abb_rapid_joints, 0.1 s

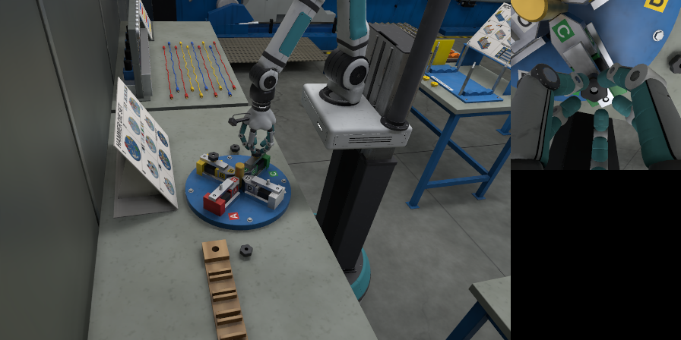R joints -19 7 143 0 30 143, 364 104 128, 0 0 -100, -57 -83 0, 37, tips 0 -26 146, 22 -14 146, 18 20 145, -9 24 145, -24 -9 146. Torso joints 748. Base. Camera 593 1102 835, -18 -76 -62, -98 16 8
MoveAbsJ [-18.6,7.4,142.6,0.3,30.1,142.8], vmax, fine, tool0;
g_MoveTo 36.7;
Set_thumb [0.0,-26.1,145.7];
Set_index [22.1,-13.6,145.9];
Set_middle [18.1,19.7,145.4];
Set_ring [-9.3,24.5,145.3];
Set_little [-24.1,-9.1,145.5];
Set_torso [747.7];
Set_base [0.0,0.0,0.0];

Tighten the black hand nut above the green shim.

MoveAbsJ [-14.5,5.4,142.2,0.1,32.5,127.4], vmax, fine, tool0;
g_MoveTo 39.9;
Set_thumb [0.0,-27.3,145.6];
Set_index [25.7,-11.6,146.5];
Set_middle [17.6,21.7,146.0];
Set_ring [-13.3,25.0,145.9];
Set_little [-25.7,-9.1,146.1];
